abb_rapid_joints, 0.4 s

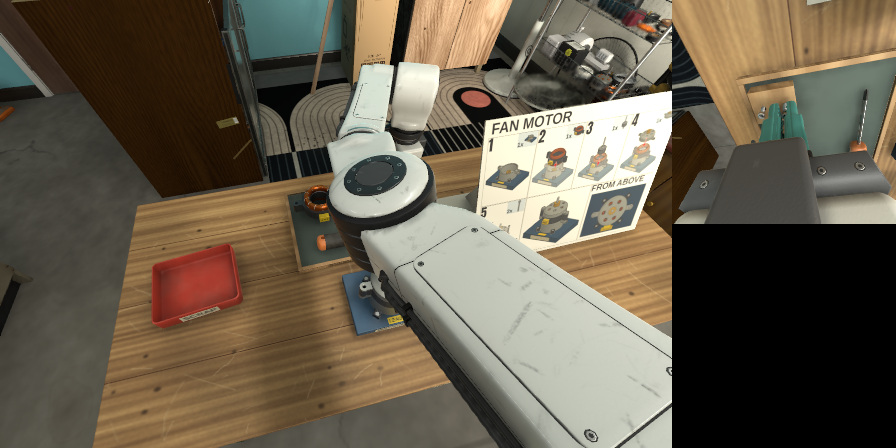R joints -22 70 81 45 -70 -82 65, 957 -53 64, 0 0 -100, -100 -4 0, 8. Torso joints 487. Base. Head -12 56. Camera 512 181 576, 55 -11 -83, -20 -98 0
MoveAbsJ [-22.3,70.2,81.3,45.1,-69.8,-82.0,64.7], vmax, fine, tool0;
g_MoveTo 7.7;
Set_torso [486.8];
Set_base [0.0,0.0,0.0];
Set_head [-11.7,55.7];

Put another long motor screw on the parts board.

MoveAbsJ [-21.9,69.3,81.3,44.2,-69.3,-81.1,65.2], vmax, fine, tool0;
g_MoveTo 0.0;
Set_head [-11.6,55.7];
